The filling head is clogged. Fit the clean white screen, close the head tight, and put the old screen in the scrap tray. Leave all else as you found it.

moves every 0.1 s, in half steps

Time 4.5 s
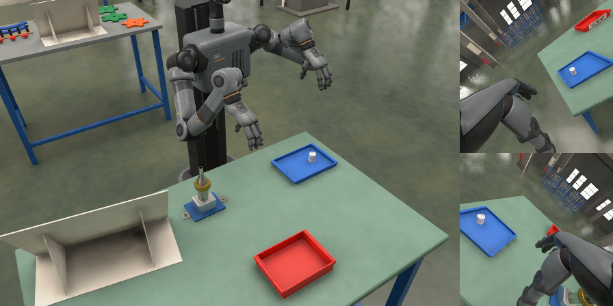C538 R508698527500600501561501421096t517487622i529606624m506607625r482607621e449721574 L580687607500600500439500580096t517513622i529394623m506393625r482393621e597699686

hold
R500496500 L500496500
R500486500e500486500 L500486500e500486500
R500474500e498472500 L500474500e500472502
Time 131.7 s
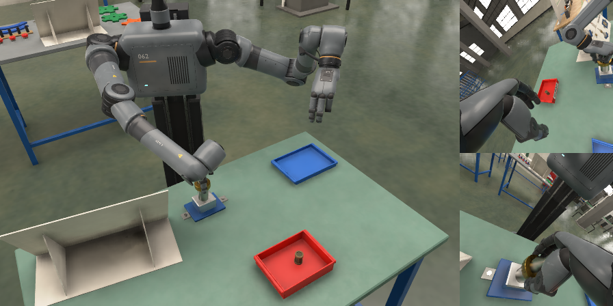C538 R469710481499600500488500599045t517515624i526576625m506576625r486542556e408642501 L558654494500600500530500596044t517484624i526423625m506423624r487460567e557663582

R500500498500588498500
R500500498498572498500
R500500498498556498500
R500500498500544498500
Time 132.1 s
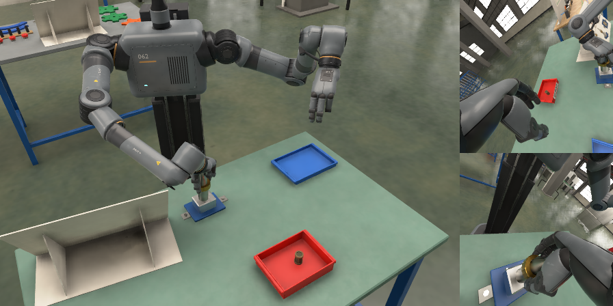C538 R469710481499600501537500593045t517515624i526576625m506576625r486542556e392644497 L559654494500600500530500596044t517484624i526423625m506423624r487460567e557663582

R500500498498538498500
R500500498498538498500
R500500498498538498500
R500500498498538498500
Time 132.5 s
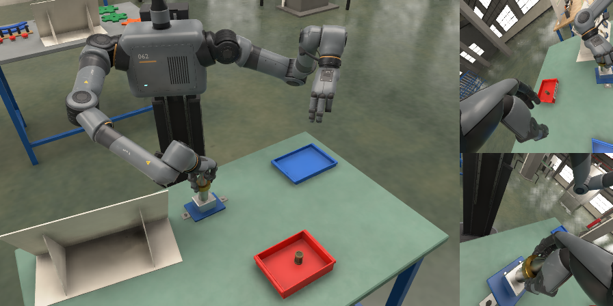C538 R469710481500600500562500579045t515515624i526575624m506576625r486542556e382645496 L559654494500600500530500596044t517484624i526423625m506423624r487460567e557663582

R500500498500538500500
R499500496500538500500
R499500496498540498500t506533492r500501500
R499500496498540498500
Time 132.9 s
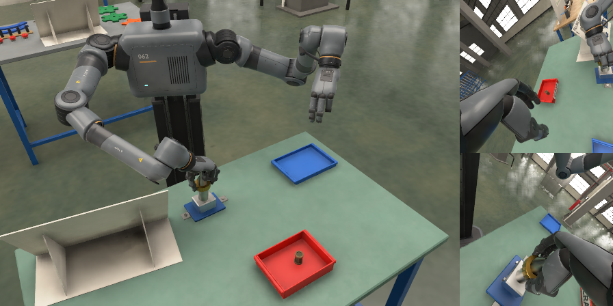C538 R469710481500600501582499558045t514515624i526575624m506576625r486543556e374644497 L559654494500600500530500596044t517484624i526423625m506423624r487460567e557663582

R499500496498540500500
R499502496498538500500t508533492
R499500496498524500500
Rt512533492
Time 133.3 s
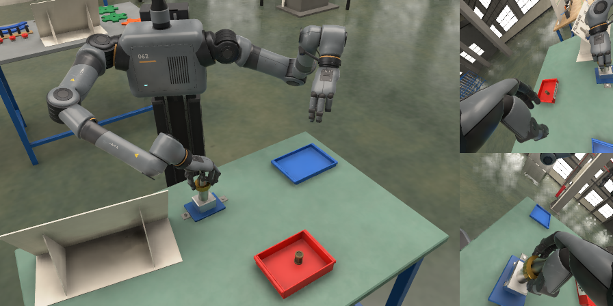C538 R469710481500600501591500541045t511515623i526575624m506577625r486543556e369642497 L558654494500600500530500596044t517484624i526423625m506423624r487460567e557663582

hold
hold
R500500498500500500500
hold
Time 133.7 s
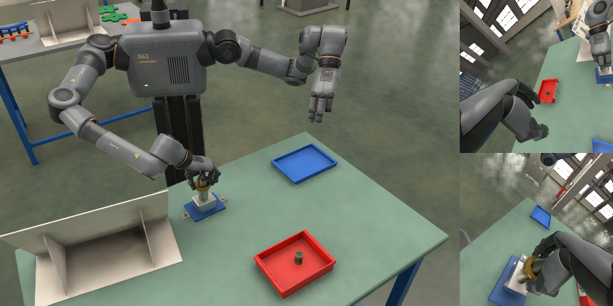C538 R469710481500600501591499542045t513515623i526575624m506576625r486543556e369642497 L559654494500600500530500596044t517484624i526423625m506423624r487460567e557663582

Rt512533492
hold
R500500500500500500500
hold
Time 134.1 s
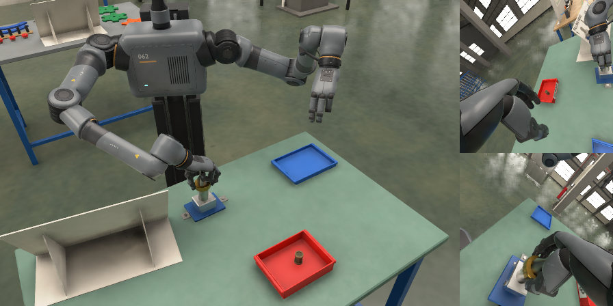C538 R469710481500600501590500544045t514514624i526575624m506576625r486543556e369642497 L559654494500600500530500596044t517484624i526423625m506423624r487460567e557663582

Rt512533491
hold
Rt511532493i498485498m500482495
R500500498500506500500t505516498i499493499m500491498
R499500496498510500500t499500500i500500499m500499500
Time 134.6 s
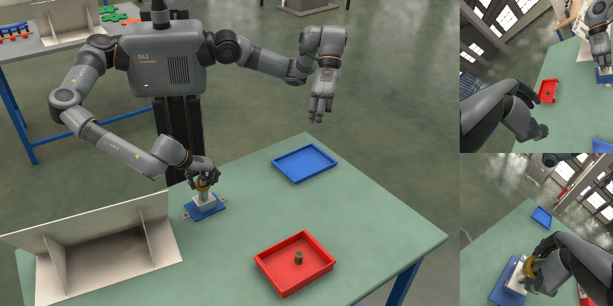C538 R469710481500600501590499543046t516514624i526575625m506576625r486543556e369642497 L559654494500600500530500596044t517484624i526423625m506423624r487460567e557663582

R499500494t499499500i500501500m500501500
R499500494498506500500t499499500i500501500m500502500
Rt500498500i500501500m500502500
Rt500497500i500502500m500503500
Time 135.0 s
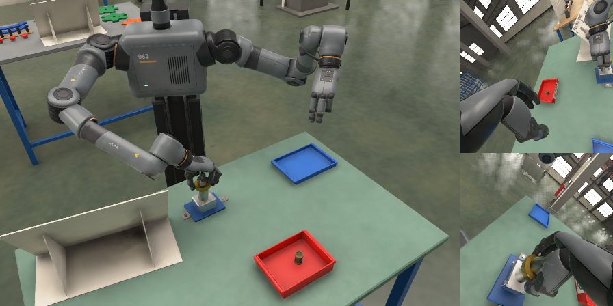C538 R469710480500600500592500539051t515512624i526579625m506579625r486543556e369642497 L559654494500600500530500596044t517484624i526423625m506423624r487460567e557663582

Rt501493500i501508500m500508500r500498504
Rt501490500i501515500m500512500r500499505
R500500502t501491500m500511500r500499505
Rt501495500i501506500r500499505
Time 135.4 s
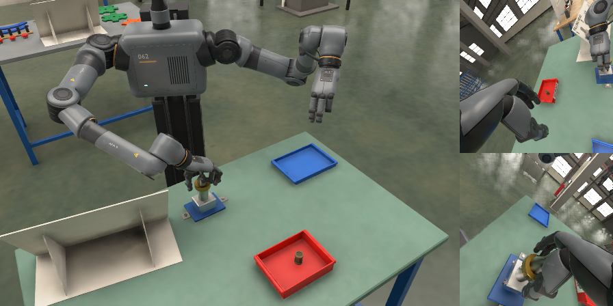C538 R469710480500600500592500539072t516502624i528592625m506590625r487542561e369642497 L559654494500600500530500596044t517484624i526423625m506423624r487460567e557663582

Rr500499505
Ri500499500r500499504
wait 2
Rr500500501
hold
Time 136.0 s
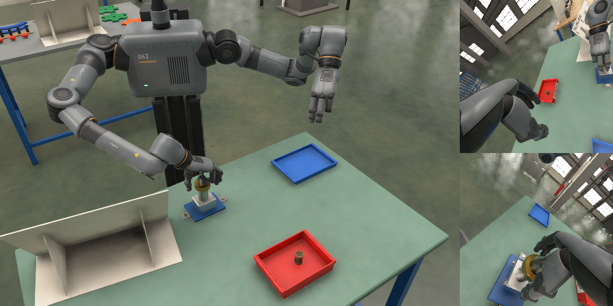C538 R469710480500600500592500539076t516501624i528592625m506593625r487540566e369642497 L559654494500600500530500596044t517484624i526423625m506423624r487460567e557663582

R500488500
R500472500
R500448500
R500426502
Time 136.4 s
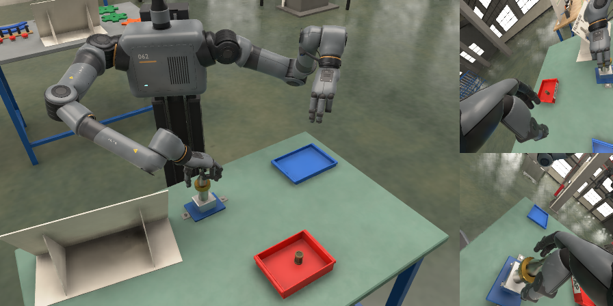C538 R469704480500600500592500539076t516501624i528592625m506593625r487540567e368638497 L559654494500600500530500596044t517484624i526423625m506423624r487460567e557663582

R498408500
R496400502
R479406507
R449422515
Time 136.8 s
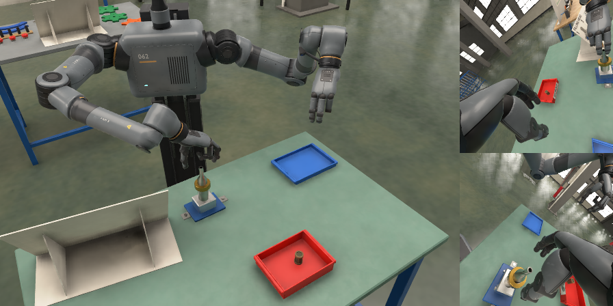C538 R467684481500600500592500539076t516501624i528592625m506593625r487540567e364628497 L559654494500600500530500596044t517484624i526423625m506423624r487460567e557663582

R424444520
R408464524
R404478525
R408482524
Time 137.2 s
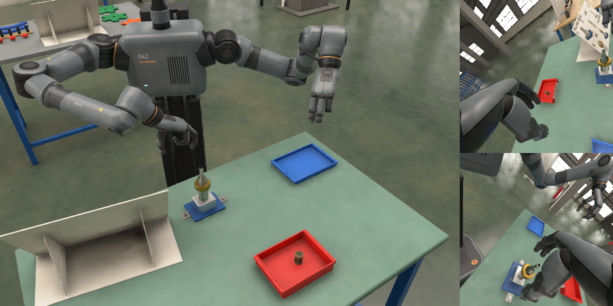C538 R449674486500600499592500539076t516501624i528592625m506593625r487540567e346623504 L558654494500600500530500596044t517484624i526423625m506423624r487460567e557663582

R426486520
R445488515
R469494508
R488500502
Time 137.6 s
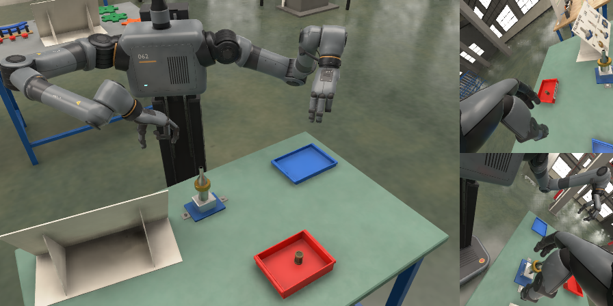C538 R437672489500600499592500539076t516501624i528592625m506593625r487540567e336621511 L558654494500600500530500596044t517484624i526423625m506423624r487460567e557663582

R498502500
hold
hold
hold
